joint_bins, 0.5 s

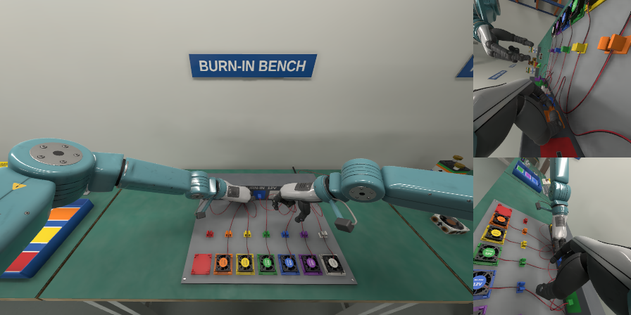R joints 98 59 -100 123 74 -42 14, 457 -152 99, 3 3 -100, 58 82 4, 34, tips 15 13 124, 15 80 125, 6 44 75. L joints 101 18 -126 85 67 2 -17, 571 -28 27, 55 -22 -80, 18 97 -15, 0, tips 20 -37 104, 19 -57 108, 6 -44 63. Torso joints 257. Base. Head 0 37. Camera 174 0 518, 80 0 -60, 0 -100 0

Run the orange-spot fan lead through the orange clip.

128 128 128 128 128 128 128 90 128 128 128 128 128 128 128 128 128 150 103 83 113 118 170 166 0 128 128 128 128 128 128 128 128 128 128 128 128 128 128 128
